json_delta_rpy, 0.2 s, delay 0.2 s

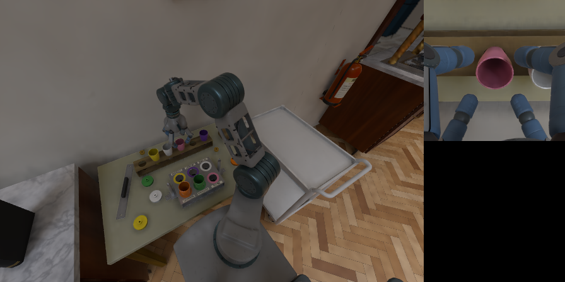R 573 -1 128, -1 0 -100, 72 69 -1, 67, tips 0 -43 158, 43 0 158, 0 43 158, -43 0 158. Base. Camera 9 125 751, 57 -32 -76, -49 -87 0

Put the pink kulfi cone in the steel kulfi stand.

{"arm": {"position": {"x": 0.4, "y": 0.3, "z": -9.9}, "grip": 0.35, "thumb": {"thumb_x": 0.0, "thumb_y": 6.7, "thumb_z": 0.5}, "index": {"index_x": -5.4, "index_y": 0.0, "index_z": -0.1}, "middle": {"middle_x": 0.0, "middle_y": -5.9, "middle_z": -0.1}, "ring": {"ring_x": 6.3, "ring_y": 0.0, "ring_z": -0.1}}}
